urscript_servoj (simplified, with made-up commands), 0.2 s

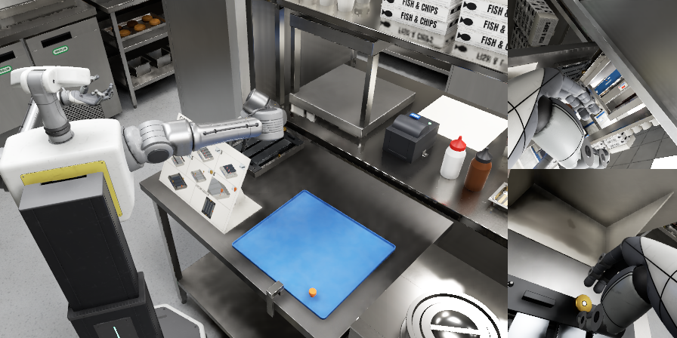R joints 18 81 -40 70 -56 85 55, 435 -544 941, 1 1 -100, -27 96 1, 35, tips 14 25 134, 25 76 135, 7 76 136, -11 44 71. L joints 47 17 -13 80 110 -69 119, 702 -57 1209, -7 -78 63, 2 63 78, 50, tips 13 -17 134, 26 -84 135, 7 -84 135, -11 -44 71. Torso joints 823. Base. Camera -1048 -313 2113, 75 -15 -65, -23 -97 -5
right: servoj([0.3136, 1.4155, -0.6965, 1.2263, -0.9835, 1.4812, 0.9632])
right: rq_move(169)
right: set_thumb([0.014, 0.025, 0.134])
right: set_index([0.025, 0.076, 0.135])
right: set_middle([0.007, 0.076, 0.136])
right: set_ring([-0.011, 0.044, 0.071])
left: servoj([0.8196, 0.2898, -0.2318, 1.3977, 1.9272, -1.2099, 2.0736])
left: rq_move(131)
left: set_thumb([0.013, -0.017, 0.134])
left: set_index([0.026, -0.084, 0.135])
left: set_middle([0.007, -0.084, 0.135])
left: set_ring([-0.011, -0.044, 0.071])
set_torso([0.823])
set_base([0.000, 0.000, 0.0000])

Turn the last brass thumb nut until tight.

right: servoj([0.3223, 1.4139, -0.7039, 1.2247, -0.9903, 1.4842, 0.9717])
right: rq_move(170)
right: set_thumb([0.015, 0.025, 0.134])
right: set_middle([0.007, 0.077, 0.136])
left: set_thumb([0.013, -0.018, 0.134])
left: set_index([0.026, -0.085, 0.135])
left: set_middle([0.007, -0.085, 0.135])
set_base([0.000, 0.000, 0.0003])
